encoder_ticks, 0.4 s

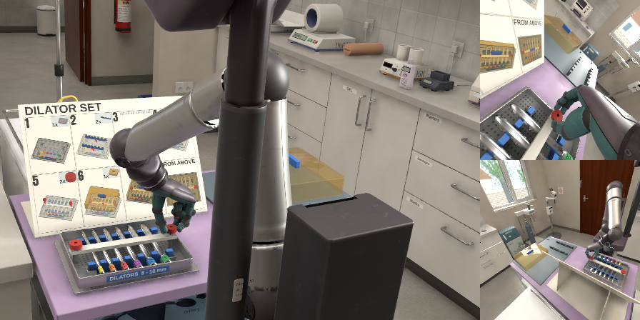R joints -10 14 10 111 -42 69 120, 449 11 60, 1 0 -100, 17 -99 0, 18, tips 15 30 124, 23 64 125, 6 64 125, -10 43 56, -22 42 51. Torso joints 609. Base. Camera -612 480 679, 80 -47 -36, -48 -87 8
1933,2204,2158,3307,1570,2833,3419,18,15,30,124,23,64,125,6,64,125,-10,43,56,-22,42,51,609,0,0,2048

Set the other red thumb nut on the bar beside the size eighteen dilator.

1929,2360,2076,3084,1828,3116,3791,4,16,41,121,22,57,123,7,59,123,-11,42,56,-21,41,52,609,0,0,2048
